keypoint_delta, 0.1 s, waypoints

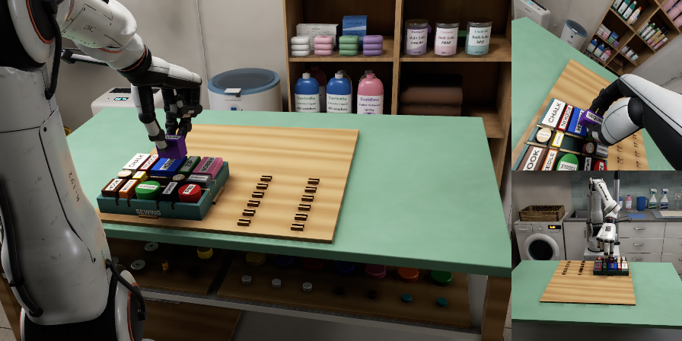R -212 439 985, 2 100 1, 44 -2 90, 24, tips 21 42 176, 33 86 178, 9 88 177, -13 58 85, -30 57 77. Base. Camera 559, -4 47 88, 100 8 0

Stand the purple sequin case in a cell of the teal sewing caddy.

R475506455510499509486501487t502515496i499491497m500495498r499501496l500502496 B500501500
